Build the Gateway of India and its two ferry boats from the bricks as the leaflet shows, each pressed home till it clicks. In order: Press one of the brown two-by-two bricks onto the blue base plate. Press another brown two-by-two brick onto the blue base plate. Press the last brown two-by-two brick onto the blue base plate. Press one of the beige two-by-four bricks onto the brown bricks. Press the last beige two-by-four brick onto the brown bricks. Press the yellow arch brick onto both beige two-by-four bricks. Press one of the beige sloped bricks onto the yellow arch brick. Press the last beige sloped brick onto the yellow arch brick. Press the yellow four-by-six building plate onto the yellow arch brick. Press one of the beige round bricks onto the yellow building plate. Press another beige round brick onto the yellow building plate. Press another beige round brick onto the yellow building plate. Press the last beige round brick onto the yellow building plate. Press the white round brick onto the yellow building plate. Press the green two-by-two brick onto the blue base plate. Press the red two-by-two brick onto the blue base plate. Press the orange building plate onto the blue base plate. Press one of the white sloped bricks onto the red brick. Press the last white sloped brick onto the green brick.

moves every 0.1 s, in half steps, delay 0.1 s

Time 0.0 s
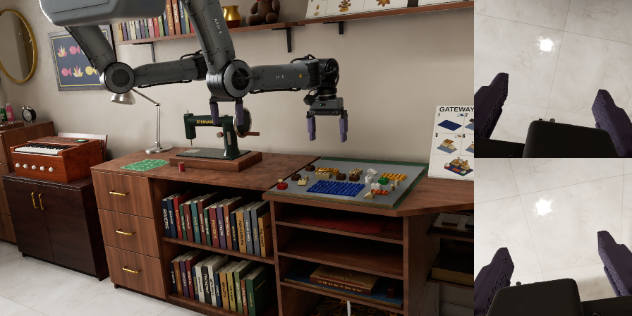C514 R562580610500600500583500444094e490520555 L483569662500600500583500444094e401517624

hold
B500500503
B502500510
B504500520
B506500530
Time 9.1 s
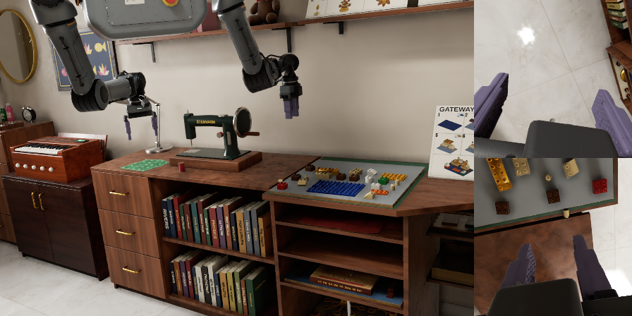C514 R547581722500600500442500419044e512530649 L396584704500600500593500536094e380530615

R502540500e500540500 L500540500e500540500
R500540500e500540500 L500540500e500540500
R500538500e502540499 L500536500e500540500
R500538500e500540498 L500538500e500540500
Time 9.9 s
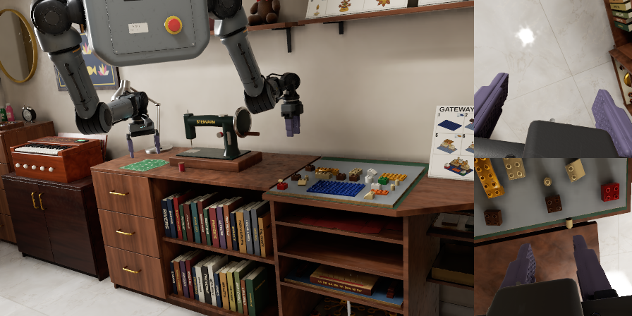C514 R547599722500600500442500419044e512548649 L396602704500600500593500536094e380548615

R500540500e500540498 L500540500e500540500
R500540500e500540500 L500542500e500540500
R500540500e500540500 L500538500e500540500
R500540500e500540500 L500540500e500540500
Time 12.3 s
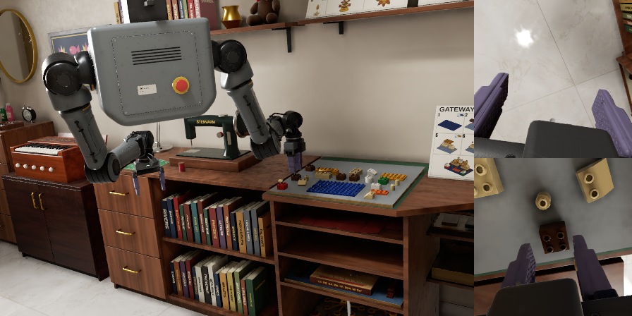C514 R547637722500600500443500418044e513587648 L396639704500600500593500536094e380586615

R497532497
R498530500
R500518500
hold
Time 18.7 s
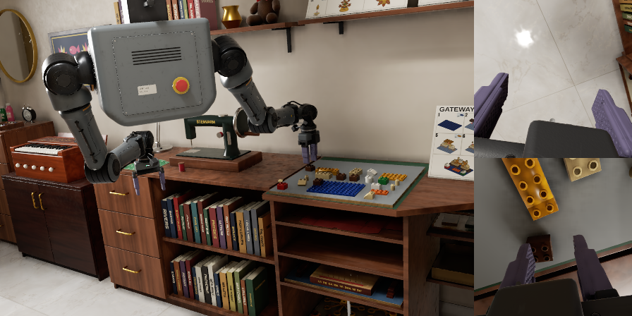C514 R566634747499600500429499430044e515566683 L396639704500600500593500536094e380587615

R502512517
R501510504500500498500
hold
hold
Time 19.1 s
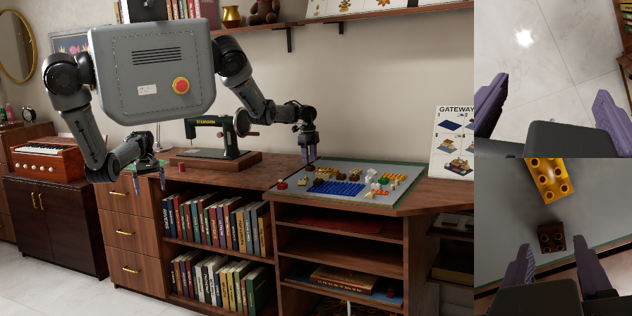C514 R566636751500600500428500430044e514564685 L396639704500600500593500536094e380587615

hold
R500514500500504500500
R502526500500506500500
R500530500
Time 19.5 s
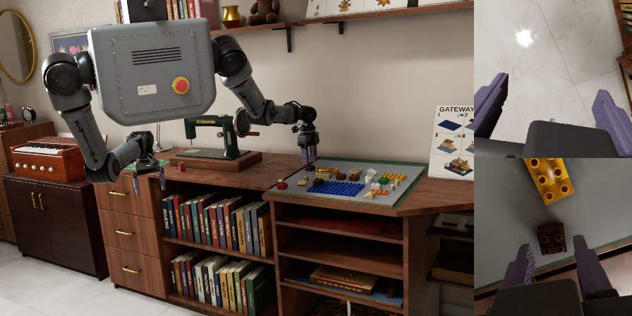C514 R566638751500600500427500432044e514563686 L396639704500600500593500536094e380587615

R500526502
R500518500
hold
hold
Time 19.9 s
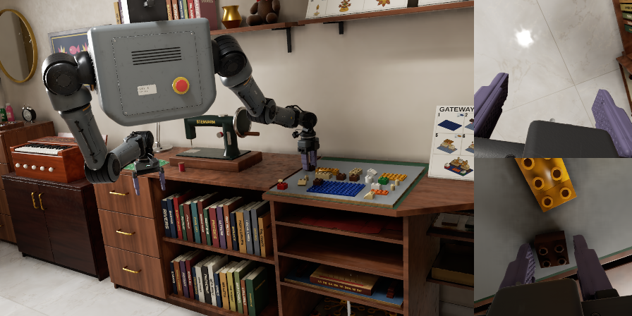C514 R566643751500600500426500432044e515563686 L396639704500600500593500536094e380587615

R500500500500500500460
R500500500500500500460
R500500500500500500460
hold
R500500500500500500463
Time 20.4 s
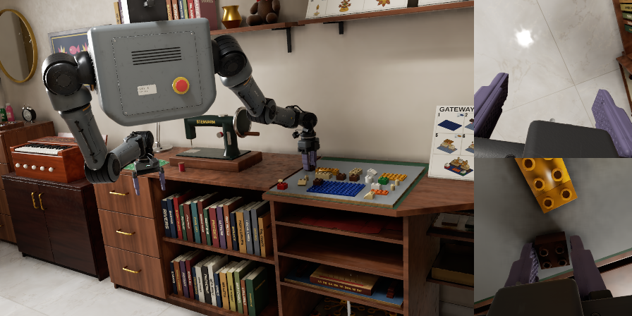C514 R566643751500600500426500432031e515563686 L396639704500600500593500536094e380587615

hold
R500496498
R502480490
R505466479500498500500
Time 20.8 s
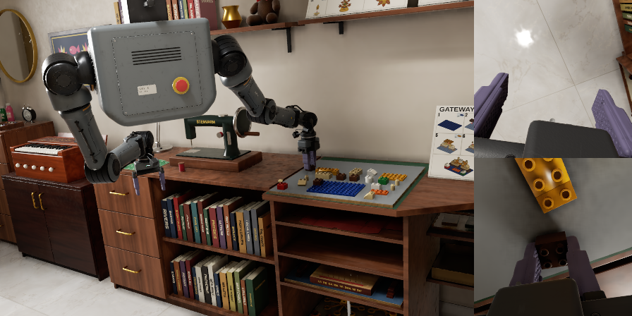C514 R566641750500600500426500432030e514564685 L396639704500600500593500536094e380587615

R508466452500494500500
R510474426500492500500
R512486410498490501500
R516496405498488501500
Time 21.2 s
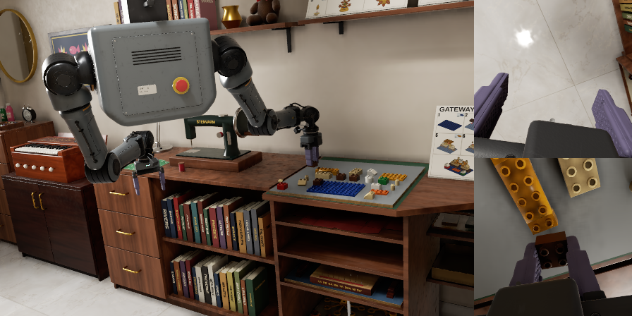C514 R568635736500600500430500428030e516575671 L396639704500600500593500536094e380587615

R516498403500488500500
R517498401500488500500
R517498401498488501500
R516498405498490501500
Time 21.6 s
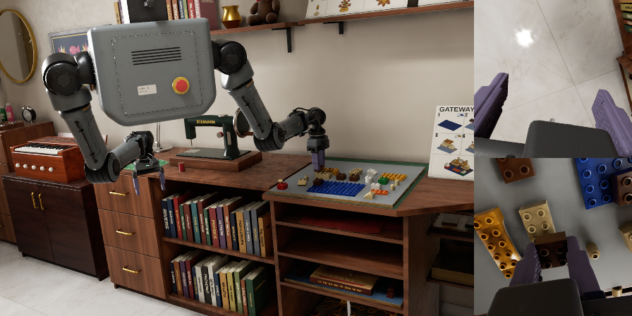C514 R572634714500600500438500422030e519584651 L396639704500600500593500536094e380587615

R517498407500490500500
R515500409500490500500
R512502420500490500500
R512504437498492500500
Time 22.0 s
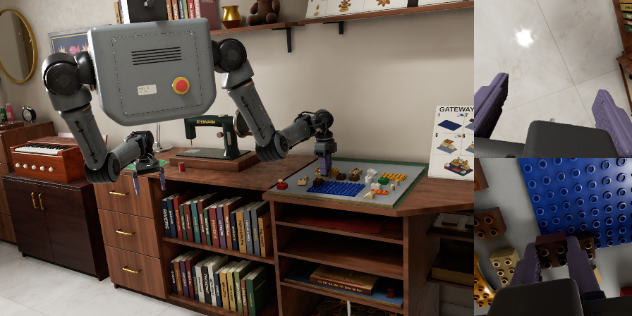C514 R575634694500600501444501417030e518588634 L396639704500600500593500536094e380587615

R506514458498496501500
R503526478500498502500
R502522492500498500500
R500512498
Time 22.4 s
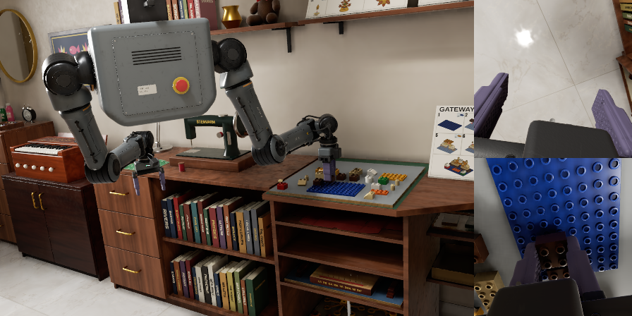C514 R576638688499600500446500416030e515589632 L396639704500600500593500536094e380587615

R500506500
R500504500
hold
hold
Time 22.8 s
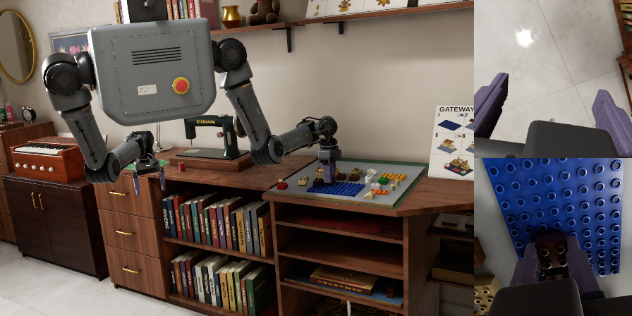C514 R576639688500600500446500416030e514589633 L396639704500600500593500536094e380587615

hold
R498502500
R498506501
R498508501
R500508502
R500510500
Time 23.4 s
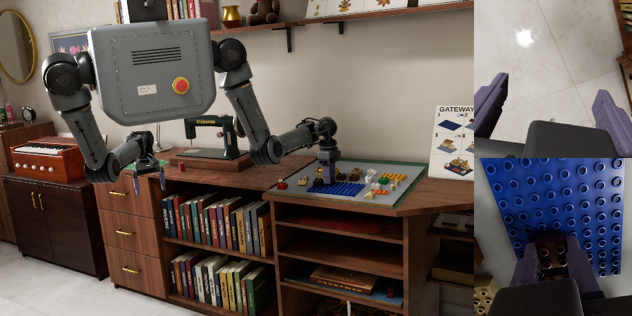C514 R575640688500600500446500416030e513589634 L396639704500600500593500536094e380587615

R500512500
R500516500
R500518500
hold
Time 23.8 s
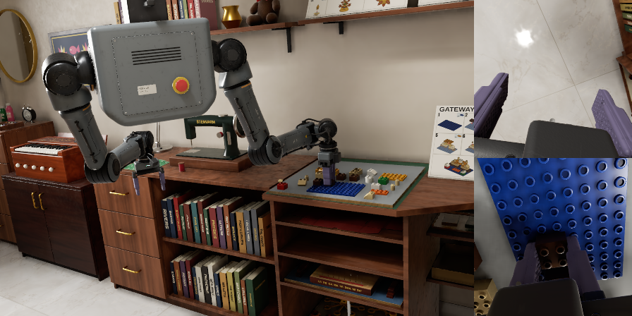C514 R575641688500600500446499416030e513589634 L396639704500600500593500536094e380586615

hold
R500508500
R500502500500500498510
R500500500500500500508
hold
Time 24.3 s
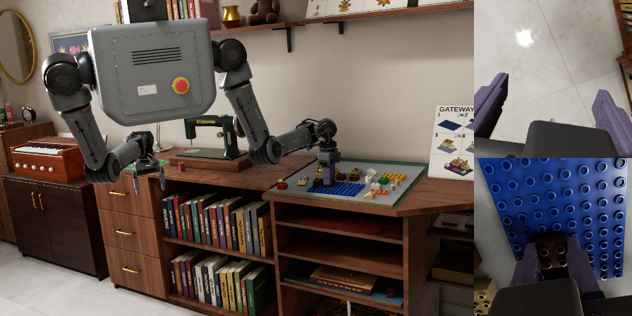C514 R575641688500600499446499416030e513590634 L396639704500600500593500536094e380587615

hold
hold
hold
R500496500
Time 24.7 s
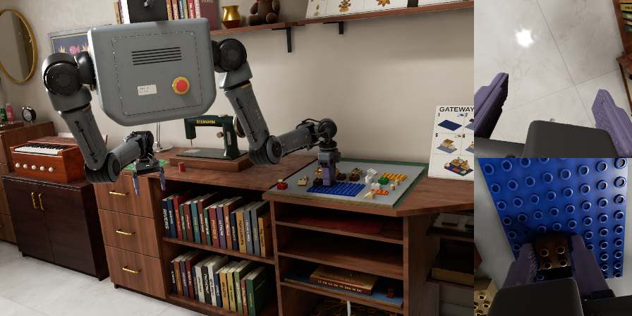C514 R575641688500600499446499416039e513589634 L396639704500600500593500536094e380587615

R501478502
R506460508500500500505
R519462523
R532474543500502500500
